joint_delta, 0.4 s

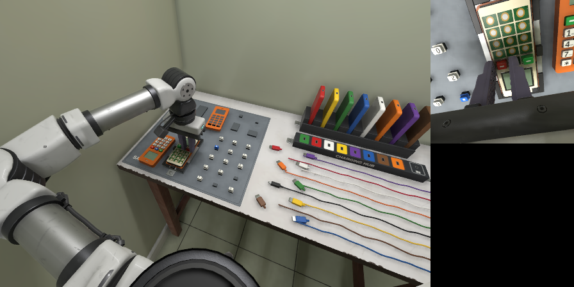R joints -53 97 86 115 82 91 154, 680 -40 35, 0 0 -100, 60 80 0, 18. Torso joints 524. Base. Camera 247 -20 513, 66 -17 -74, -25 -97 0

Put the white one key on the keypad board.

R503507490500490506496504 B500500500
